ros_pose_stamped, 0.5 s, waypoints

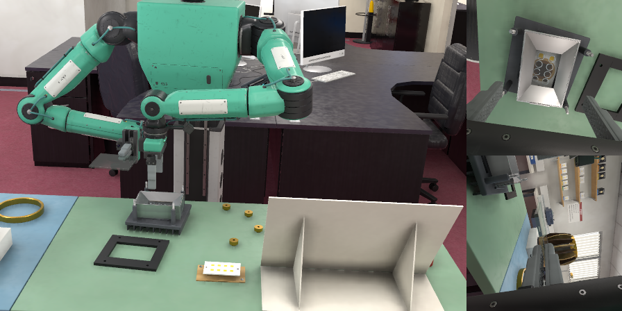R 301 -170 125, 100 0 0, 0 1 100, 4. L 488 -16 145, 0 0 -100, 100 9 0, 110. Base. Camera 2004 375 805, -93 -11 -35, -13 99 4
right_pose: {position: {x: 0.3011, y: -0.1703, z: 0.1248}, orientation: {x: 0.498, y: 0.502, z: 0.499, w: 0.501}}
right_gripper: {position: 0.0040}
left_pose: {position: {x: 0.4875, y: -0.0163, z: 0.1447}, orientation: {x: -0.675, y: -0.738, z: 0.002, w: 0.000}}
left_gripper: {position: 0.1096}
base: {forward: 0.0000, left: 0.0000, turn_left: 0.000}

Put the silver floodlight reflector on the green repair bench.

right_pose: {position: {x: 0.3012, y: -0.1705, z: 0.1249}, orientation: {x: 0.498, y: 0.502, z: 0.499, w: 0.501}}
right_gripper: {position: 0.0004}
left_pose: {position: {x: 0.4878, y: -0.0055, z: 0.1056}, orientation: {x: -0.675, y: -0.738, z: 0.002, w: -0.001}}
left_gripper: {position: 0.1093}
base: {forward: -0.0001, left: 0.0001, turn_left: 0.000}
